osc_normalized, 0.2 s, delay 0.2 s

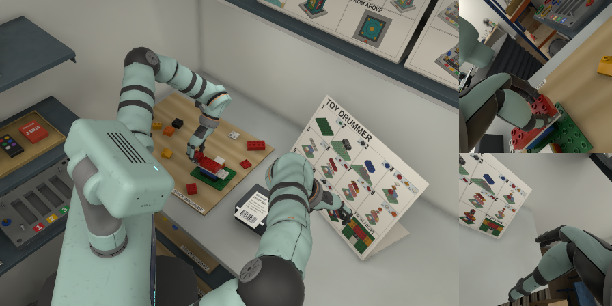R 461 86 326, 0 0 -100, 100 0 0, 81, tips 13 -10 103, 18 89 104, 3 90 105. L 191 533 88, 0 0 -100, 65 76 0, 26, tips 13 -19 104, 18 -58 105, 3 -58 105. Base. Camera 194 -455 1140, 7 68 -73, 100 -9 1

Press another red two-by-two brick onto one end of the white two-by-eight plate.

[0.000, 0.000, 0.000, 0.000, 0.000, 0.000, -1.00, 0.000, 0.000, 0.000, 0.000, 0.000, 0.000, 0.000, 0.000, 0.000, 0.008, 0.000, -0.020, -0.001, 0.003, -0.014, 0.72, 0.000, 0.000, 0.000, 0.000, 0.000, 0.000, 0.000, 0.000, 0.000, 0.000, 0.000, 0.000]
